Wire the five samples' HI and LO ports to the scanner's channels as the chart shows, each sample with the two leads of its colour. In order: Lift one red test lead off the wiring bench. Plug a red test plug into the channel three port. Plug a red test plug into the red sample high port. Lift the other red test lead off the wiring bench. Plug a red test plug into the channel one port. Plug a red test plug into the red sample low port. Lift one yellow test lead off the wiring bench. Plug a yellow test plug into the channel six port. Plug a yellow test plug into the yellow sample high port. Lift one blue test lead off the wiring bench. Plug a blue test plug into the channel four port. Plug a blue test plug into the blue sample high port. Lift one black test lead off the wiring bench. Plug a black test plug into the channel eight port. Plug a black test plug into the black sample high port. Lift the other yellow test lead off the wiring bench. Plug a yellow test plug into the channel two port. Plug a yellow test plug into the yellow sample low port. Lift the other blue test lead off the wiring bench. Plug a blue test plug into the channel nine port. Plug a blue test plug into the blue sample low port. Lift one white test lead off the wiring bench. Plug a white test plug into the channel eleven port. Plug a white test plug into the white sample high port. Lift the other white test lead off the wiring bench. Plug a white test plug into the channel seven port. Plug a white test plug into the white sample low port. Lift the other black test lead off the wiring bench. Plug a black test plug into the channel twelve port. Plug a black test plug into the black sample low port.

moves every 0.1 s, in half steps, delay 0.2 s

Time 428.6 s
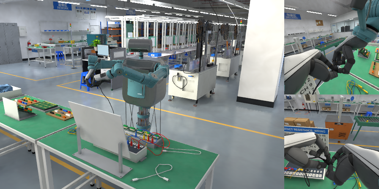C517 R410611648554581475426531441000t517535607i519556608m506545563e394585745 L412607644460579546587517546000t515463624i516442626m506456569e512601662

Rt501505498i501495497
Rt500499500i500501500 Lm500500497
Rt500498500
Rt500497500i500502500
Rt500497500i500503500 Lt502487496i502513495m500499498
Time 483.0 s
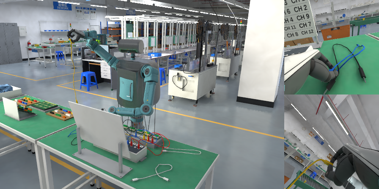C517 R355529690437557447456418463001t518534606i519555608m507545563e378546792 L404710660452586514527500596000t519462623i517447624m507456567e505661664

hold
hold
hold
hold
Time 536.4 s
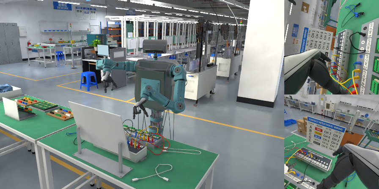C517 R436619663544589484442514420072t515488623i516606624m507543574e403588758 L493666639522585453586506551071t515512623i516396624m506456574e568656668

Le508434438
Le503430444
Le498428449
Le496426453
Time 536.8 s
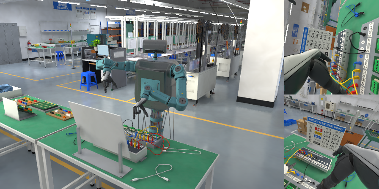C517 R436619663544589484442514420072t515488623i516606624m507543574e403588758 L493666639522585453586506551071t515512623i516396624m506456574e570643653

Le491426459
Le488424464
Le484422470
Le481420475
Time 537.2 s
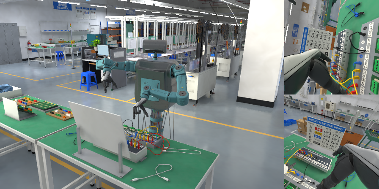C517 R436619663544589484442514420072t515488623i516606624m507543574e403588758 L493666639522585453586506551071t515512623i516396624m506456574e569628643

Le478420481
Le473418487
Le469418492
Le466418498
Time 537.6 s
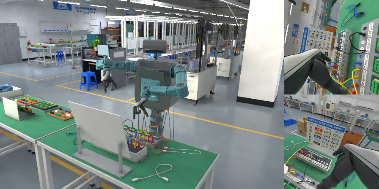C517 R436619663544589484442514420072t515488623i516606624m507543574e403588758 L493666639522585453586506551071t515512623i516396624m506456574e566611638

Le463418504
R500500500500498502500t500509501i499497501 L494498499502496500500t500491502i500505501e459426509
R500502500503494510500t500515502i499491502 L476494495503488504500t500485502i500511501e463458510
R500504502506490519500t500516501i500488501 L461488491507480509500t500485499i499512500e467488510
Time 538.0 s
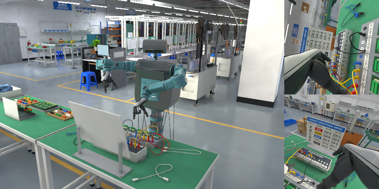C517 R436619663544589484442514420072t515488623i516606624m507543574e403588758 L493666639522585453586506551071t515512623i516396624m506456574e559594637

R498510502507486527500t500513500i500489500 L454484494509474511500t500489495
R493520505506484531500t500512500i500490500 L455480503508470513500t500490489i500508491
R489530509506484531500t500513500i500488500 L462480514508470513500t501489484i501511483
R486536512508484531500t500514500i500487500 L474482519508470515500t501490487i501510484
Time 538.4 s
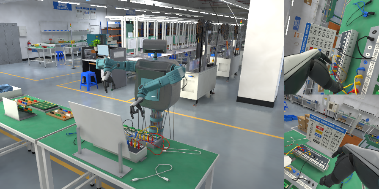C517 R435619663536593488445511417051t515503625i515594626m507543574e404586756 L487664638523588458580508560049t515497624i515409626m506456574e551589639

R484540514508484531500t500512500i500489500 L485484522508470515500t501488492i501509490e477500509
R482546516508482531500t500509500i500488500 L493484525510470515500t501490497i501510497e479492509
R480550518508482531500t500497500i500497500 L499484528510468513500t501489499i501510499e483494508
R477552519508484531500t501508498i501489498m500500498 L503486529508468513500t500499499i500502499e485502506
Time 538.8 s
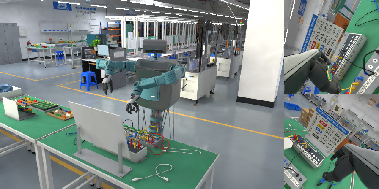C517 R432627666512599497455503411026t515520624i515578625m507543574e404587755 L480660642522593471561511579028t516482607i516423608m506456574e545591642

R477554519508484533500t500501500i500496500m499500500 L507488529508468513500t499505500i500499500
R480554518508484533500t500503500i500496500 L511490528508470513500t500502500i501503500
R480548518506484531500t500506499i500494499m500501500 L513490528508470513500t500498500
R482546518508484531500t500499500i500501500m500500501 L515492526510470513500i500504500e498494502
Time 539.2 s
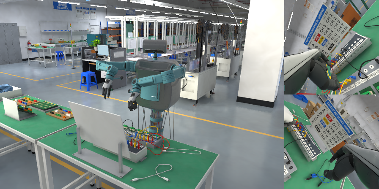C517 R426638670488599503466499406015t516526624i516568625m506543573e403589756 L480657648517597482540510591019t517476606i517430607m506456574e542591643

R484542516508482531500t500504499i500496499m500501500 L513494522510468513500t501496500e496480503
R489538511508482531500t501513497i502487497m500500498 L512494518508468513500t500498500i500502500e496476503
R491530509508484531500t500498501i500502501m500500501 L512496514508468513500t501492498i502508497m500500498e496480503
R495522507507484529500t499495501i499505501m500500501e506498485 L509498509508470513500t500499500i500501500m500501500e500478502
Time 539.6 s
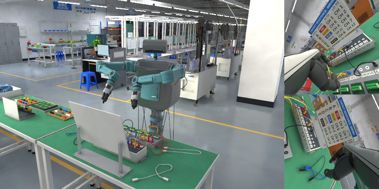C517 R421648673465594506479498402013t515527624i516567625m506543574e403592756 L483655654510599492517506598014t517474606i517434607m506456574e541590643

R498512504505488525500t499492502 L505500505507476511500i499498501m500500501e500484502
R500504502504492517500 L504498502505484507500t500502501i499496502
R502504502503496508500 L502500500e502492500
hold
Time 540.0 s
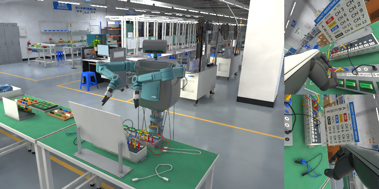C517 R419652675446584505490499401013t515527624i515567625m506544574e404592753 L484655656501600499496501600010t517471606i518437607m506457574e540586644

R500500500 L500500500500500500500
hold
hold
hold
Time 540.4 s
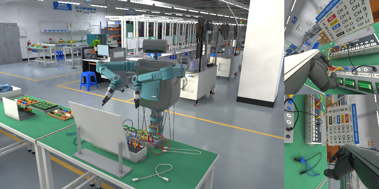C517 R419653675443582505492500400014t515526624i515567625m506544574e405592752 L485655657500600500493500600011t517471606i518435608m506456575e540585644

hold
B502496500
B506488500
L496500500 B511476500
B516465500
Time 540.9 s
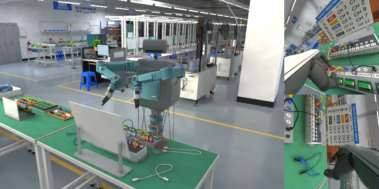C517 R418652675443582505491500400014t515526624i515567625m506544574e404592752 L484655657500600500493500600011t517471606i518435608m506456575e540585644

B520456500
B524450500
B526446500
B527443500
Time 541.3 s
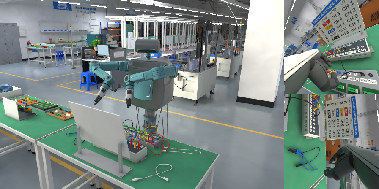C517 R400652678443582505491500400014t515526624i515567625m506544574e389592755 L466655660500600500493500600011t517471606i518435608m506456575e525585647

B527443500
B526445500
B523450500
B520457500
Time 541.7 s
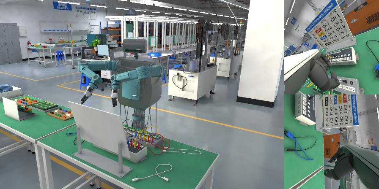C517 R373652683443582505491500400014t515526624i515567625m506544574e362592759 L438655664500600500493500600011t517471606i518435608m506456575e498585651

B516466500
B512476500
B506487500
hold
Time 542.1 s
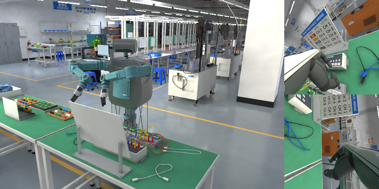C517 R353653686443582505491500400014t515526624i515567625m506544574e341592763 L419655668501600500493500600011t517471606i518435608m506456575e477585655

hold
hold
hold
hold
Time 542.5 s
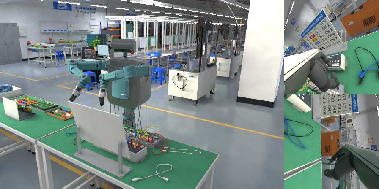C517 R352652687443582505491500400014t515526624i515567625m506544574e337592764 L417655668500600500493500600011t517471606i518435608m506456575e473585655

hold
hold
hold
hold
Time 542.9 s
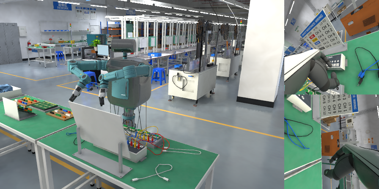C517 R352652686443582505491500400014t515526624i515567625m506544574e337592764 L417655668500600500493500600011t517471606i518435608m506456575e473585655

R498496484 L500526502
R498490466 L502554504
R499488458 L502578504
R499488458 L502586504
R497488459 L501590506e485552508
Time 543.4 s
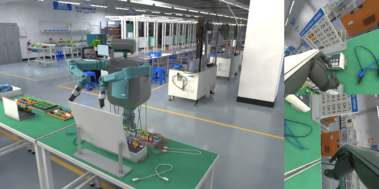C517 R351652684443582505491500400014t515526624i515567625m506544574e338592761 L417658668501600500493500600011t517471606i518435608m506456575e472588656

R497488461 L501592506e485550510
R499492474 L501592506e493566511
L502592504e505584511
L502592504500502502500e512592514
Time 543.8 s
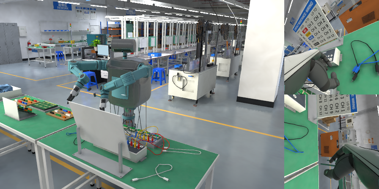C517 R351649675443582505491500400014t515526624i515567625m506544574e341591756 L417679669501600500493500600011t517471606i518435608m506456575e469599657

L502588504e510580517
L502572502e510564517
L502552502e510550515
L502528500e509530509
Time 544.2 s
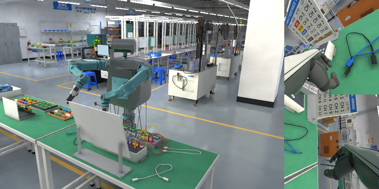C517 R351649673443582505491500400014t515526624i515567625m506544574e341591755 L418698670500600500493500600011t517471606i518435608m506456575e470617660

L500510500
hold
hold
hold
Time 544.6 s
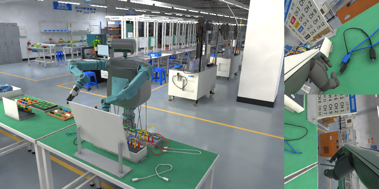C517 R351649673443582505491500400014t515526624i515567625m506544574e341591755 L418705670500600500493500600011t517471606i518435608m506456575e471624662

hold
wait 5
L482520498500510500500
L468540498500518500500
L476542499500514500500
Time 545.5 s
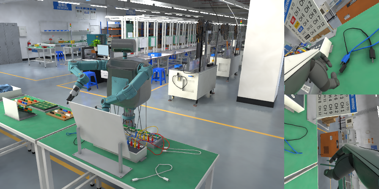C517 R351649673443582505491500400014t515526624i515567625m506544574e341591755 L418706670500600500494500600011t517471606i518435608m506456575e471624662

L492532499
L500522500e509524509
L502516500e511524507
L500510500e508514503
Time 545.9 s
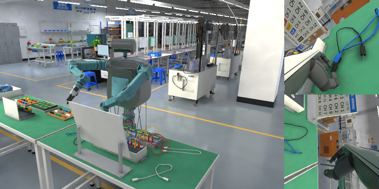C517 R351649673443582505491500400014t515526624i515567625m506544574e341591755 L413714670500600500502500600011t517471606i518435608m506456575e469628666

hold
R500500500
hold
hold
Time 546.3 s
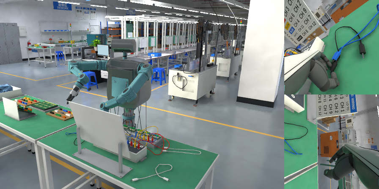C517 R351649673443582505491500400014t515526624i515567625m506544574e341591755 L413715670500600500502500600011t517471606i518435608m506456575e471631667

hold
hold
hold
hold
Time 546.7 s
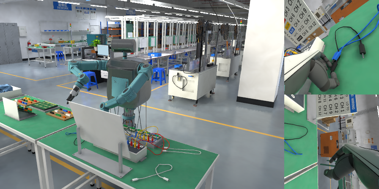C517 R351649673443582505491500400014t515526624i515567625m506544574e341591755 L413715670500600500502500600011t517471606i518435608m506456575e470631667

hold
hold
hold
hold
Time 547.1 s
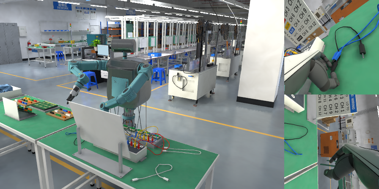C517 R351649673443582505491500400014t515526624i515567625m506544574e341591755 L413715670500600500502500600011t517471606i518435608m506456575e470631667

Lt500495500i500505500
hold
Li501505500
Li501505500
Lt500498500i501505500
